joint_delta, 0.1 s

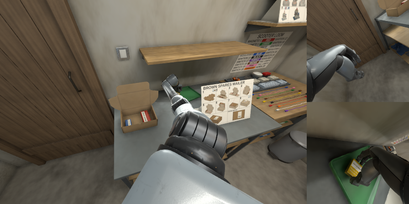R joints 14 52 24 39 2 -66 54, 313 -855 834, -16 1 -99, -8 -100 0, 53, tips 17 10 124, 27 80 125, 6 80 125, -13 40 67. L joints -28 84 12 134 82 -35 -6, 456 292 958, 13 -11 -99, -77 62 -17, 30, tips 17 -23 124, 26 -70 124, 6 -70 125, -13 -40 66. Torso joints 671. Base. Head -59 42. Camera 94 -72 1433, 39 -63 -67, -85 -52 0

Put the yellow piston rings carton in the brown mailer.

R454492537596498456492483t501514499i500494500m500494499r500500497 L498499502501500500500501t500501500i500501500m500500500r500500500 B500500500
